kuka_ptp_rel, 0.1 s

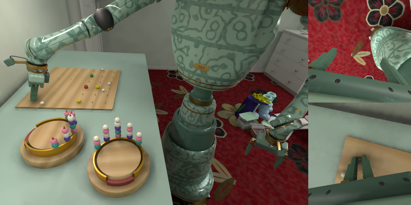R joints 41 45 -33 49 68 -68 37, 533 -558 843, 30 -15 -94, -45 -90 0, 13. L joints -36 35 -15 96 35 -57 37, 88 354 655, -1 1 -100, 0 -100 -1, 110. Torso joints 411. Base. Camera 803 160 1282, -72 -39 -57, -53 85 8

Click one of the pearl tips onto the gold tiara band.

R: PTP_REL {A1 -0.42, A2 0.96, A3 0.24, A4 2.35, A5 0.46, A6 -1.58, A7 1.64}
R: GRIP(0.0)
